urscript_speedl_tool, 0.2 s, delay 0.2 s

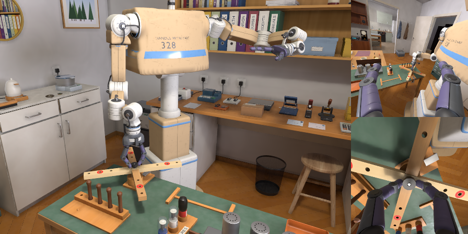R -170 560 995, 0 100 0, 87 0 50, 25, tips 0 -22 146, 0 20 147. L 416 110 1235, -84 7 -54, -54 -22 81, 126, tips 0 75 146, 0 -74 147. Base. Camera 666, 0 33 95, 100 -1 0

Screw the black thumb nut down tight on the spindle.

speedl(in_tool([0.000, 0.000, 0.000, 0.00, 0.00, 1.93]), a=5) # right
rq_move(240) # right
set_thumb([0.000, 0.012, -0.007]) # right
set_index([0.000, -0.012, -0.010]) # right
speedl(in_tool([0.000, 0.000, 0.000, 0.00, 0.00, 0.00]), a=5) # left
rq_move(0) # left
set_thumb([0.000, 0.000, 0.000]) # left
set_index([0.000, 0.000, 0.000]) # left
set_base([0.000, 0.000, 0.00])
